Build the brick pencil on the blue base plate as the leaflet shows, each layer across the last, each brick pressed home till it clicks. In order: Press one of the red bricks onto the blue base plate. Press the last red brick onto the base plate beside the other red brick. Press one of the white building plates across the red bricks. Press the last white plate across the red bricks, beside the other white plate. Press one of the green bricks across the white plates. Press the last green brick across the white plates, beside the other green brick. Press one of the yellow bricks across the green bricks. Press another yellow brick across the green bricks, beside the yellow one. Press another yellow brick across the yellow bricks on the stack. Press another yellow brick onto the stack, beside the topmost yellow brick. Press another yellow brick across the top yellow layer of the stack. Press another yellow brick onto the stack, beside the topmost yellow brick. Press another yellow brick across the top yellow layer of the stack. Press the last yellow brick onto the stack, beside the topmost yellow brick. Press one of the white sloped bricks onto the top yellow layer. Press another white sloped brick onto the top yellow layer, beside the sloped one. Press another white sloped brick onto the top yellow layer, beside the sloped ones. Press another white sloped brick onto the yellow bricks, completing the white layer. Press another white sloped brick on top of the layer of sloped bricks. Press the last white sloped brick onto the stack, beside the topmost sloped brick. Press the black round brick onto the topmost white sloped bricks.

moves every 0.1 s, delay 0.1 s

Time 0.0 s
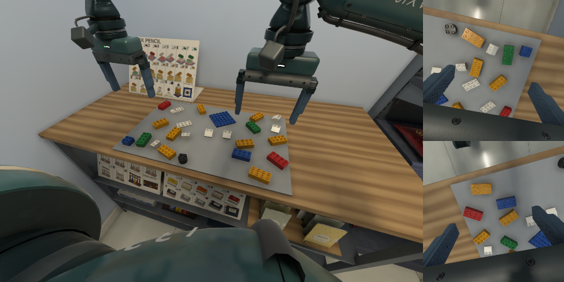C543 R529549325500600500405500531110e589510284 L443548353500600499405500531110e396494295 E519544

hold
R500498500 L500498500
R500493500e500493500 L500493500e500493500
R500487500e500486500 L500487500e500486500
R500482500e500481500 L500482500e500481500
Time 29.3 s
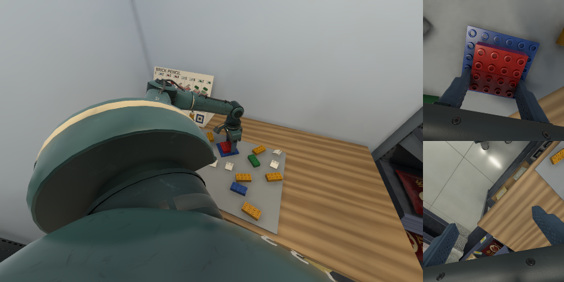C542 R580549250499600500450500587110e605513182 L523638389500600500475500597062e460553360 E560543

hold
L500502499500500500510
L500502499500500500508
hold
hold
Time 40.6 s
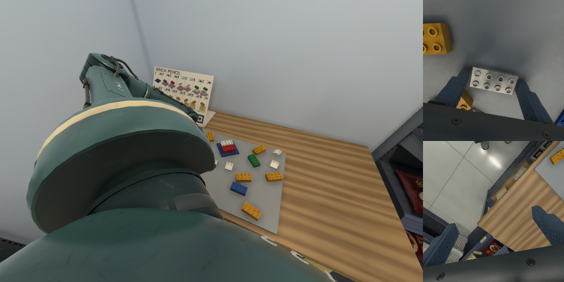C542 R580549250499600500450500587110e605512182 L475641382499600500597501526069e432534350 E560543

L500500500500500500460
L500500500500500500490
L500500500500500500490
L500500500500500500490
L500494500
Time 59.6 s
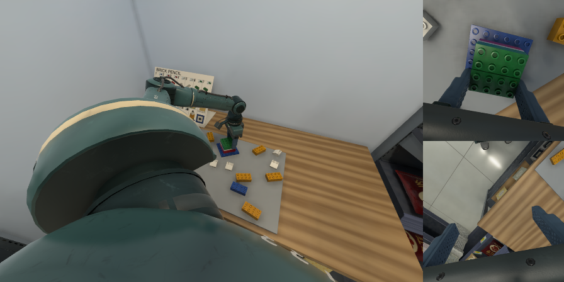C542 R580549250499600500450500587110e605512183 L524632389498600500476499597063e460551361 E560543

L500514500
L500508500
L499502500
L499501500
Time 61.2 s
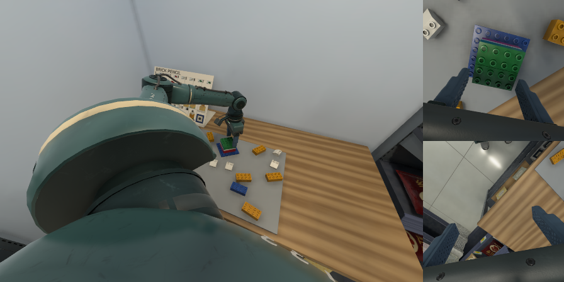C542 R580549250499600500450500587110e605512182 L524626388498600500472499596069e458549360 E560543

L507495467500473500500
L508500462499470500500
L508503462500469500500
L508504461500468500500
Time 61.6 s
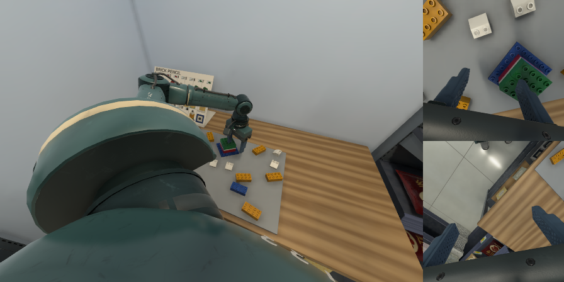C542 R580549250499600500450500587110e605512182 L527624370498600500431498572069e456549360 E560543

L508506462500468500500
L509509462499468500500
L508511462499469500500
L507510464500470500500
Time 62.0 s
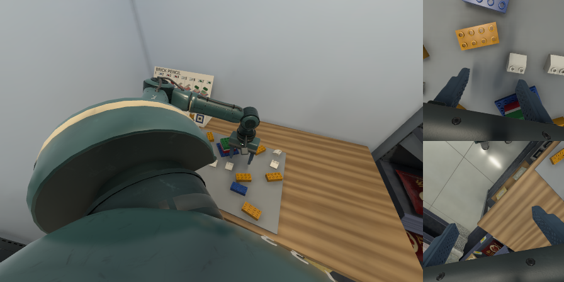C542 R580549250499600500450500587110e605512182 L531628353498600500405498532069e459552360 E560543

L506509469500474500500e511506501
L505509476500480500500
L503509487500488500500
L501509494
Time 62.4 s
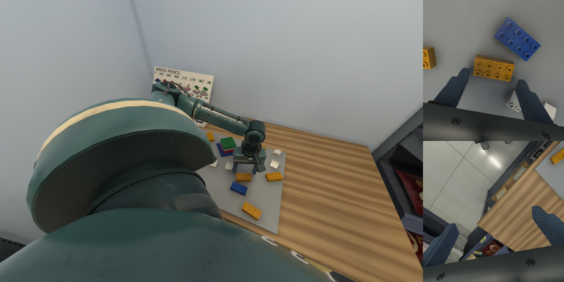C542 R580549250499600500450500587110e605512182 L533631343498600500400498504069e463554360 E560543

L500505499500499500500
hold
hold
L500504501
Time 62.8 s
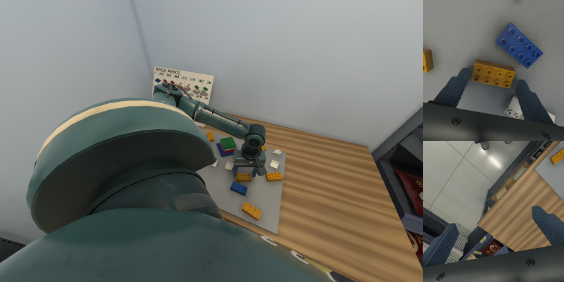C542 R580549250499600500450500587110e605512182 L533633342498600500400498501069e464556360 E560543

L500508501
L500513500
L501515500
L500511500
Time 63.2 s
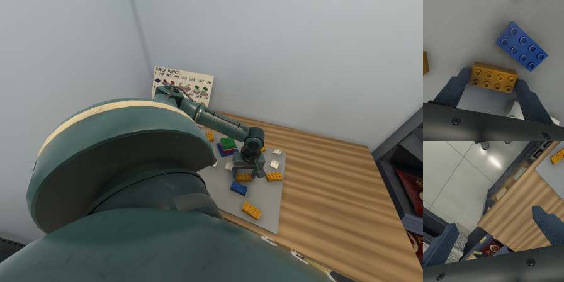C542 R580549250499600500450500587110e605512182 L533638343498600500400498501069e465558360 E560543

L500505500
L500502500
hold
hold
L500500500500500500460
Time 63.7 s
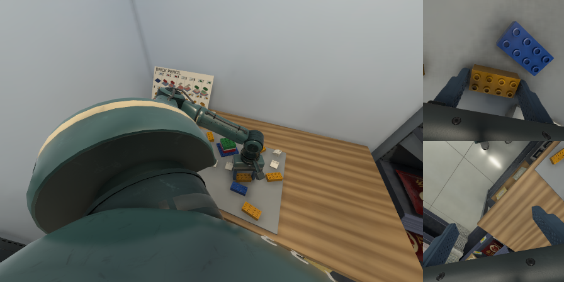C542 R580549250499600500450500587110e605512182 L533640343498600500400498501069e465558360 E560543

L500500500500500500460
L500500500500500500460
L500500500500500500490
L500498500500500500490
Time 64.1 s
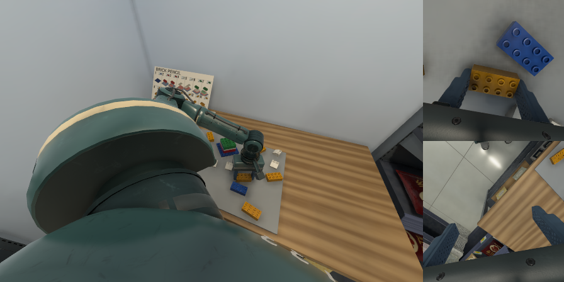C542 R580549250499600500450500587110e605512182 L533640343498600500400498501063e465558360 E560543

L499488501500500500490
L498478505
L494477519500497500500
L490480535500494500500
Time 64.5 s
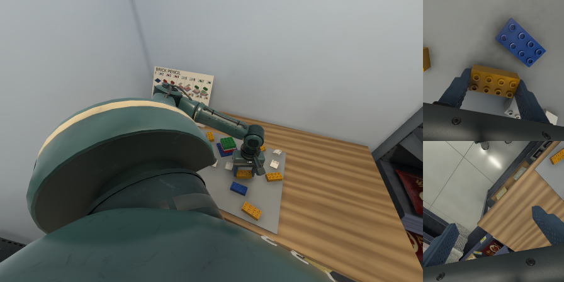C542 R580549250499600500450500587110e605512182 L532632347498600500400498500062e462555360 E560543

L487483544500493500500
L486484547500493500500
L486484548500493500500
L486486548500493500500
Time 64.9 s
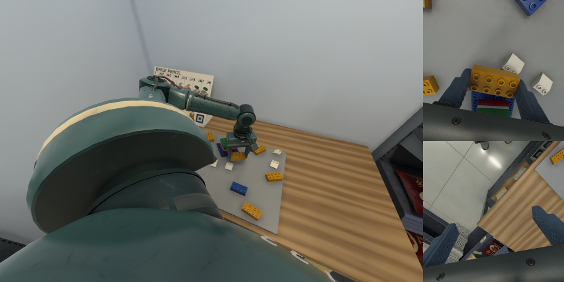C542 R580549250499600500450500587110e605512182 L527626364498600500401498490062e456550359 E560543

L485490550501493500500
L486494549501493500500
L488498542501494500500
L491502531500495500500
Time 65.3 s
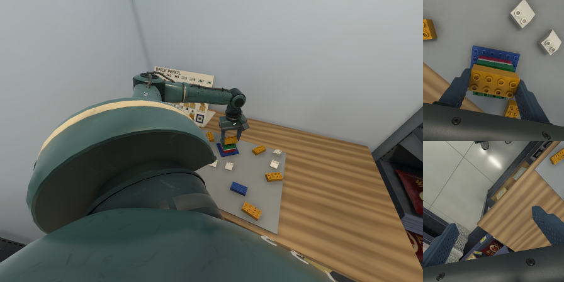C542 R580549250499600500450500587110e605512182 L520622385498600500402498479062e453548359 E560543

L495506517
L498507505501499500500
L500505500
hold
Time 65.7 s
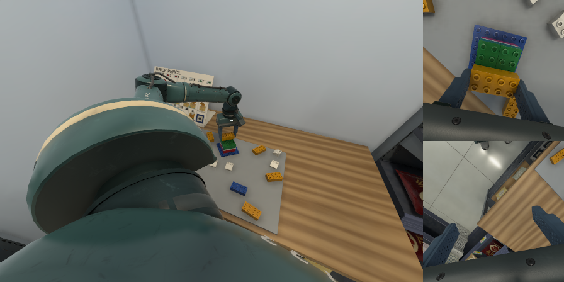C543 R580549250499600500450500587110e605512182 L518624392498600500403498476062e454549359 E560543

L500501500
hold
hold
hold
L500502500
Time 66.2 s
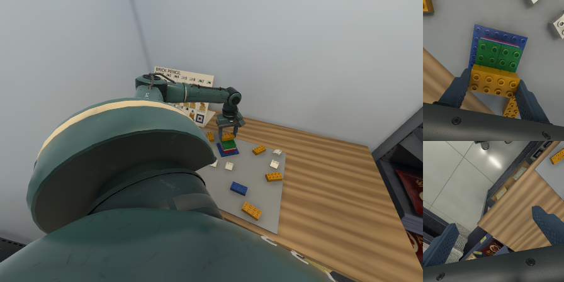C542 R580549250499600500450500587110e605512182 L518625392498600500403499476062e454549359 E560543

L500504500499500500500
L500505500
L500504500
L500506500
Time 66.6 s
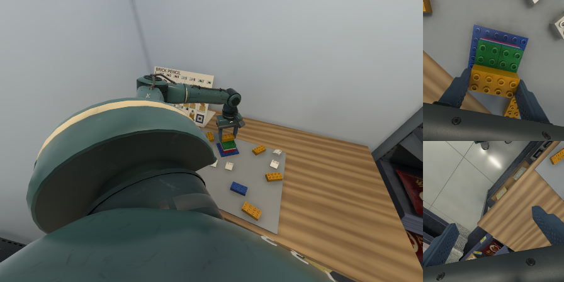C542 R580549250499600500450500587110e605512182 L518626392498600499403498476062e455549359 E560543

L500510500e504501501
L500514500e504501501
L500517500
L500516500
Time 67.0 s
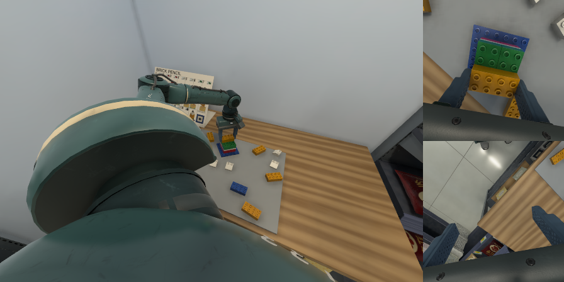C542 R580549250499600500450500587110e605512183 L519627392498600500403498476062e456549360 E560543

L500515500
L500509500
L500503500
L500502500
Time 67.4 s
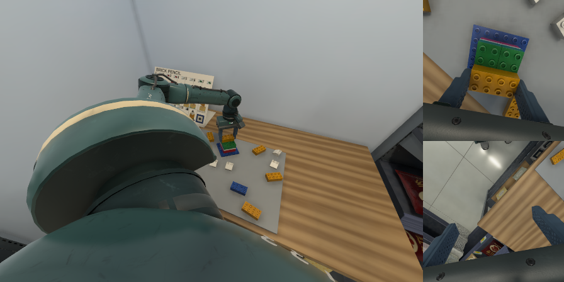C542 R580549250499600500450500587110e605512182 L519627392498600499403498476062e456549360 E560543

hold
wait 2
L500500500500500500500
hold
hold
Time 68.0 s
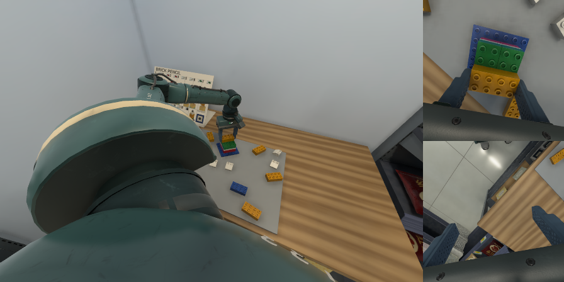C542 R580549250499600500450500587110e605512182 L518627392498600500403498476062e455549360 E560543

hold
L500500500500500500510
L500500500500500500507
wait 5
L500493500
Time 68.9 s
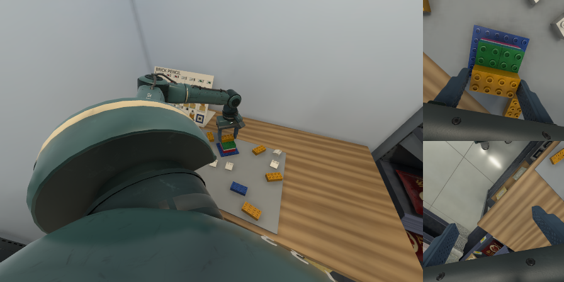C542 R580549250499600500450500587110e605512182 L518627392498600499403498476069e455549360 E560543

L501483499
L511480497500498500500
L525484495500495500500
L537492493500493500500
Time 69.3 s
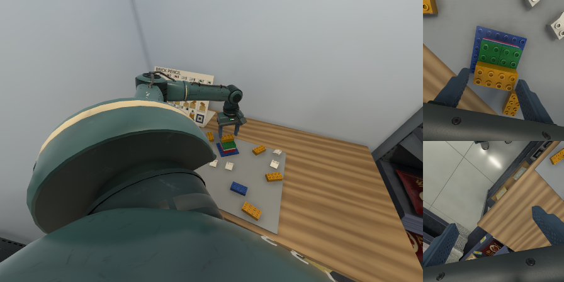C542 R580549250499600500450500587110e605512182 L520621391498600500403498475069e455548360 E560543

L543499492500492500500
L543507491500492500500
L543513491500492500500
L542517491500492500500
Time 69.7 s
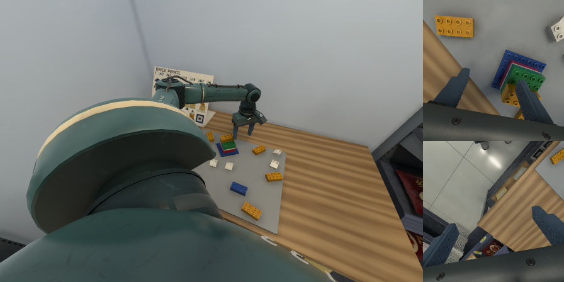C542 R580549250499600500450500587110e605512182 L538620388498600499407498464069e469553361 E560543

L541520492500492500500
L534520493500493499500
L526518495501495499500
L515513497501497500500
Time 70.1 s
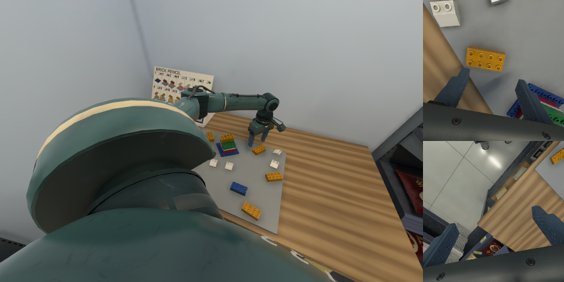C542 R580549250499600500450500587110e605512182 L555628384498600499412498453069e487559359 E560543

L506509499
L501505500
L500502500500500499500
hold
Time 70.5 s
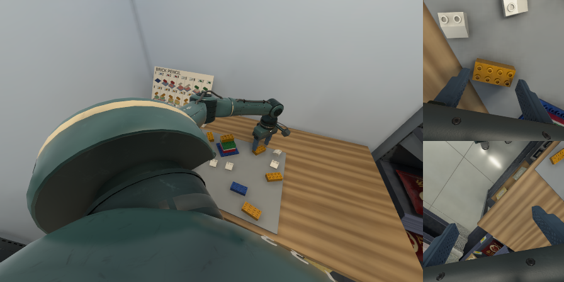C542 R580549250499600500450500587110e605512182 L559633383498600499413498450069e492561357 E560543

hold
L500504500e502497501
L500509500500501500500e503499500
L500513500e503505498
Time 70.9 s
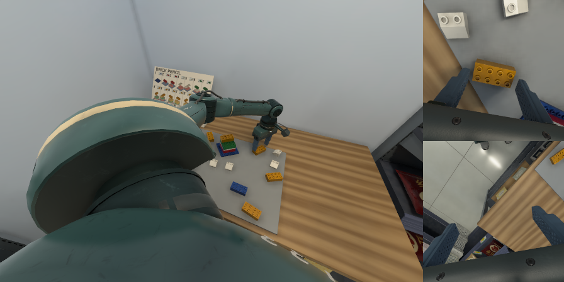C542 R580549250499600500450500587110e605512182 L559634383499600499413498450069e492561358 E560543

L500516499
L500511499
L500505500
hold
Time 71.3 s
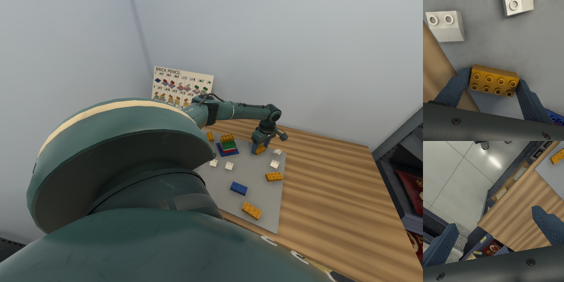C543 R580549250499600500450500587110e605512182 L559639383499600499413498451069e493563356 E560543

L500501500
hold
hold
L500500500500500500460
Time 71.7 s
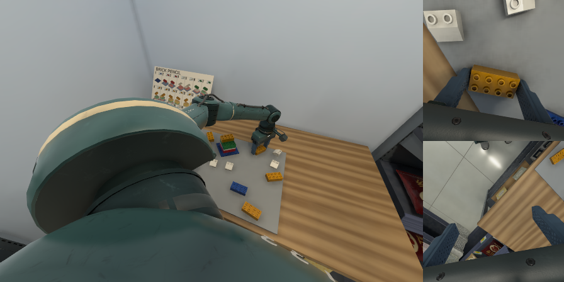C542 R580549250499600500450500587110e605512182 L559640383499600499413498451069e493563356 E560543

L500500500500500500460
L500500500500500500460
L500500500500500500490
L500498500500500500490
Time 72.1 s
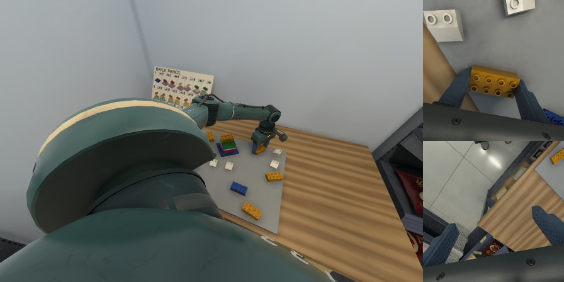C542 R580549250499600500450500587110e605512182 L559640383499600499413498451063e493563356 E560543

L500489500500500500490
L497479500
L485475500500503500500
L472475500500506500500
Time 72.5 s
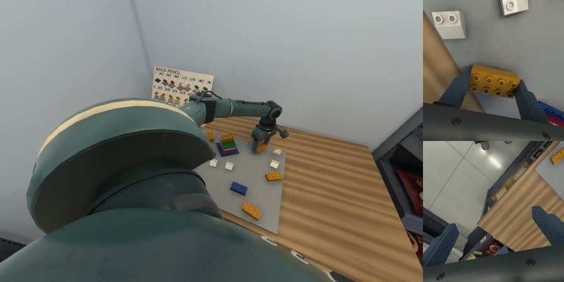C542 R580549250499600500450500587110e605512182 L557632383499600500412499453062e488560359 E560543

L464476499500507500500
L461478499500507501500
L460478499499508501500
L458480499499509500500
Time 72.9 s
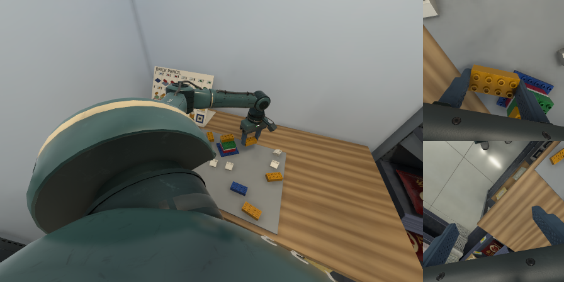C542 R580549250499600500450500587110e605512182 L540622383499600500407499463062e469553361 E560543

L456487499499509500500
L457496499499508501500
L469507500500506501500
L482516501500504500500
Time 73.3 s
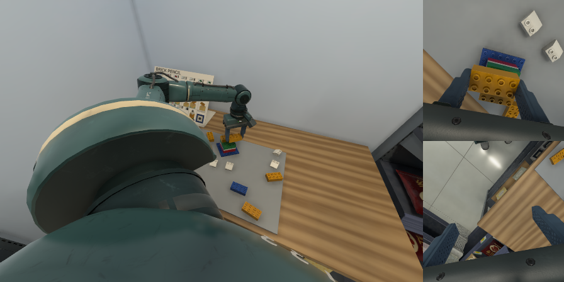C542 R580549250499600500450500587110e605512182 L524619383498600500404498474062e456548360 E560543

L492515502
L497510502
hold
L500501500
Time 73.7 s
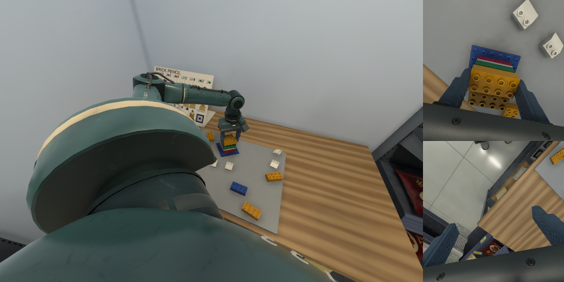C543 R580549250499600500450500587110e605512182 L520624383499600499403499476062e453548359 E560543

hold
hold
L500502502499500500500
L499503503498500500500
L499503502
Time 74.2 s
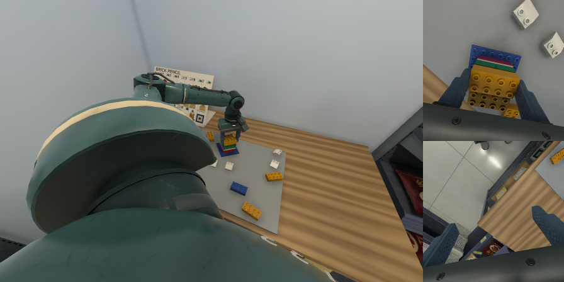C542 R580549250499600500450500587110e605512182 L520625384499600498403498476062e453548359 E560543

L500503501
L500503500
L500503500
L500506500
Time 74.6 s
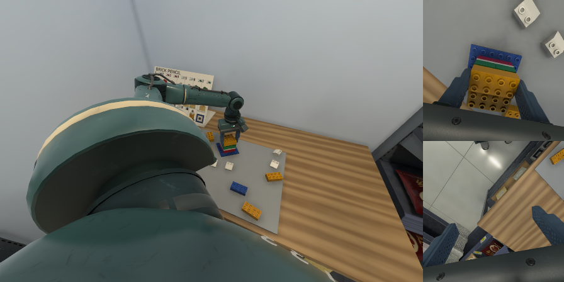C542 R580549250499600500450500587110e605512182 L520626384499600498403498476062e453549359 E560543

L500510500
L500514500
L500517500
L500516500
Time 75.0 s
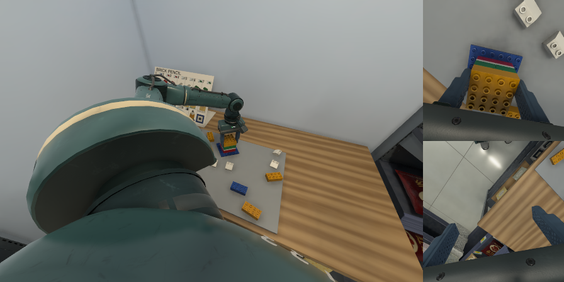C542 R580549250499600500450500587110e605512183 L520627385499600498403499476063e454549360 E560543

L500515500
L500509500
L500503500
L500502500
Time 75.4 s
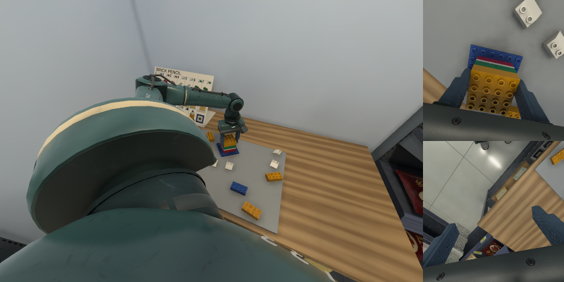C542 R580549250499600500450500587110e605512182 L520627384499600499403499476062e454549360 E560543

hold
hold
hold
L500501500499500500510
L500501500499500500507
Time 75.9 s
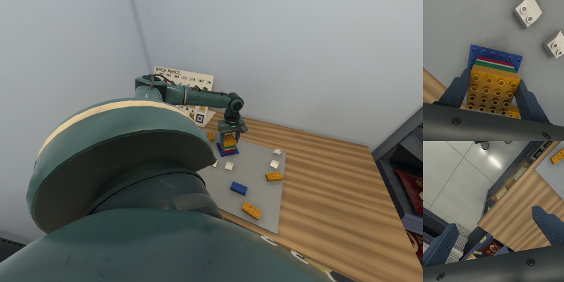C542 R580549250499600500450500587110e605512182 L520627384499600499403499476062e454549359 E560543

hold
hold
L500498499
L500489499
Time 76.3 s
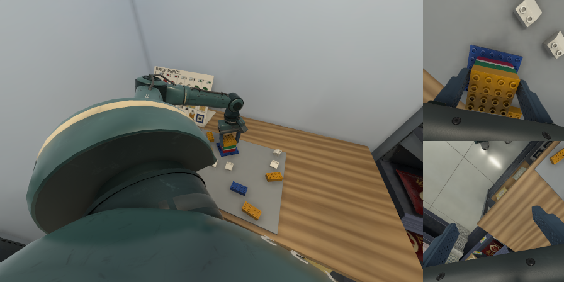C542 R580549250499600500450500587110e605512182 L520627384499600498403498476069e454549359 E560543

L497479498
L485480490500496500500
L472487480500492501500
L464495474500491501500
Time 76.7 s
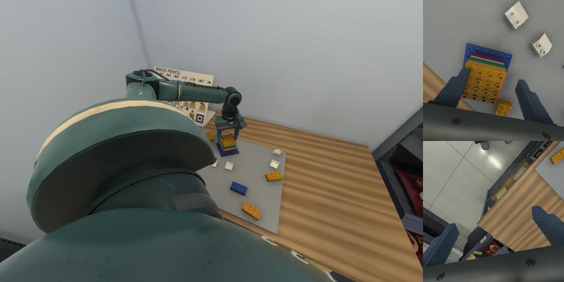C542 R580549250499600500450500587110e605512182 L516620381499600498404498472069e449546358 E560543

L459500471500489500500
L458504469500489500500
L458507469500489500500e470477480
L459510470500489500500e471480478
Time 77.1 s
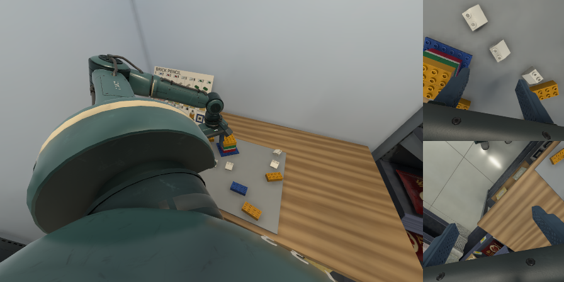C542 R580549250499600500450500587110e605512182 L498620368499600499410498457069e434535351 E560543

L459512471500489500500e475479478
L458512470499489500500
L459511470499489500500
L459512471500489501500
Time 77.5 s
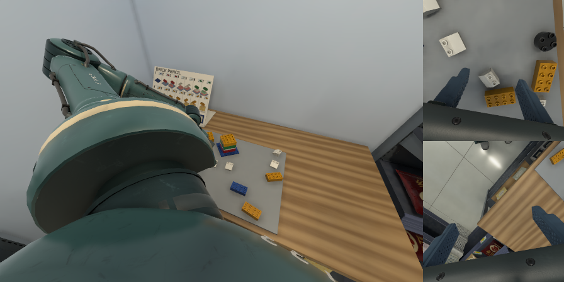C542 R580549250499600500450500587110e605512182 L477626353499600498420499440069e421523339 E560543

L461512472500489501500
L467511476500491500500
L474510481500493500500
L485509490
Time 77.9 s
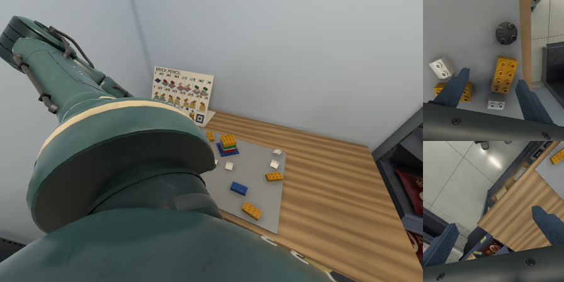C542 R580549250499600500450500587110e605512182 L463630343499600499428499430069e418517333 E560543

L494508496
L498505499
L500502500500499500500
hold
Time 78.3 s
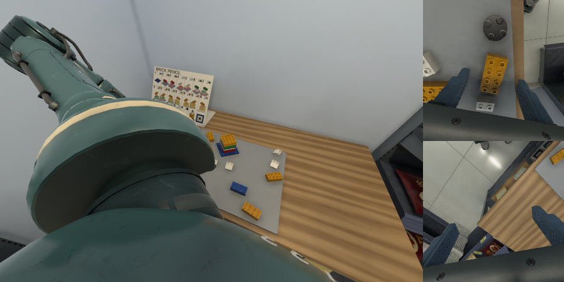C543 R580549250499600500450500587110e605512182 L460633341499600499430498429069e418516333 E560543

hold
hold
L500500500500500500468
hold
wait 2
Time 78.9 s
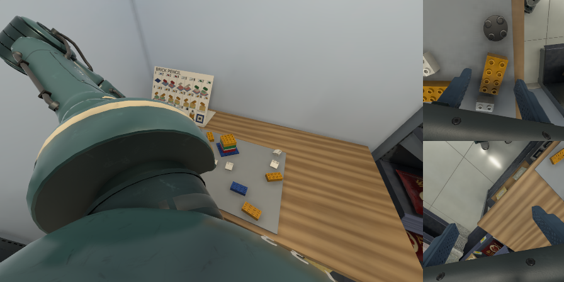C542 R580549250499600500450500587110e605512182 L460633341499600499430499428060e418517333 E560543

hold
hold
L500502501
L499506502500501500500
